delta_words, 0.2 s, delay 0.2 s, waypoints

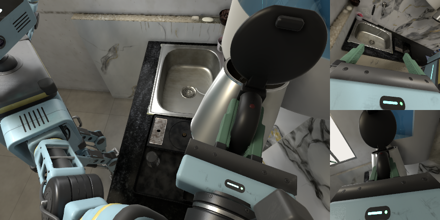R 97 220 121, 38 6 92, 92 0 -38, 21. L -460 412 959, 83 45 -33, -23 -27 -93, 110. Camera 926, -5 86 50, 100 6 0

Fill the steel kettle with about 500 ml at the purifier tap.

R left 1 up 2 tipaway 0 close 21 L left 1 tipaway 0
